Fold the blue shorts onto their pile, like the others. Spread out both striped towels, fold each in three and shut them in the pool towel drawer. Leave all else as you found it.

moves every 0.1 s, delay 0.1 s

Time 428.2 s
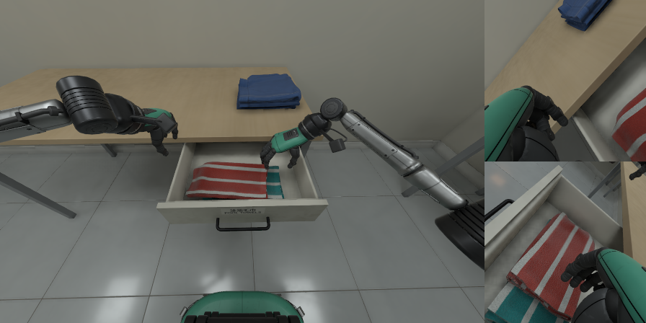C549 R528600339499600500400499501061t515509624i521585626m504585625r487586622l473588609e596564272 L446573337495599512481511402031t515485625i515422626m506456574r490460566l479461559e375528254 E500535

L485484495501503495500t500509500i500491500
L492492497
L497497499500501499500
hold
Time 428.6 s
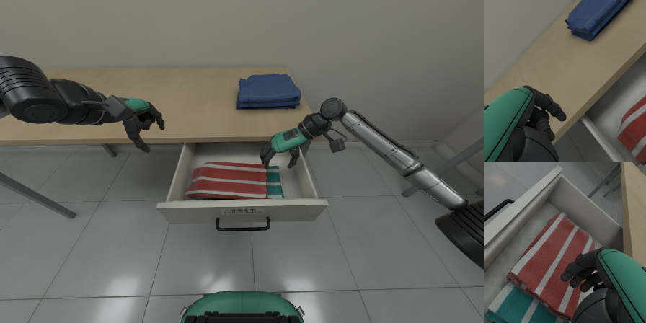C549 R529600339499600500400499501061t515509624i521585626m504585625r487586622l473588609e596564272 L440566335503599514477514404044t515494625i515412626m506456574r490460566l479461559e371528245 E500535

hold
R501491500500502500500t500501500r500499500l500499500
R501483500500505501500t500502500i500498500m500498500r500498500l500498500 L500500500
R502477500500507501500t500505500m500499500
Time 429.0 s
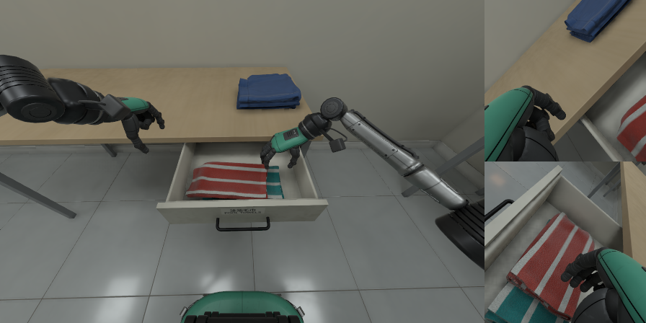C549 R529599339499600500400499502061t515509624i521585626m504585625r487586622l473587609e596563272 L440566335504599514477514404047t515495625i515411626m506456574r490460566l479461559e371528244 E500535

R502475500500508501500t500502500m500498500r500498500l499499500
R503476500500509501500t500504500i500499500r500498500l499498500
R503480499500509502500t500508500i500496500m500497500r500498500
R503485500500510502500t500501500i500499500m500499500
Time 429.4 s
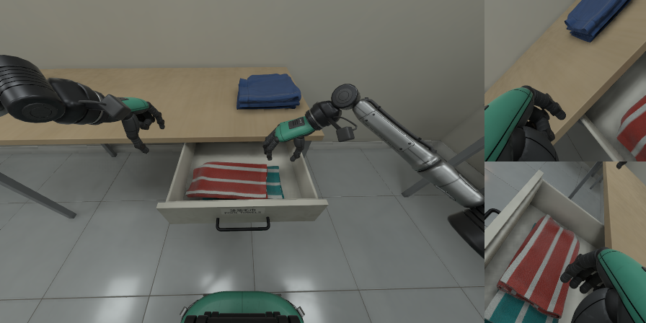C549 R530588339497600501401497515054t515513624i521582626m504583625r488583622l472584609e600560270 L440566335504599514477514404047t515495625i515411626m506456574r490460566l479461559e371528244 E500535

R503489500500511502500t500505500i500496500m500497500r500499500l500499500
R504490500501512503500t500496500i501500500m500499500r500499500
R505490500502512503500t500497500i500499500m500499500r500499500l500499500
R505491500502513503500r500499500
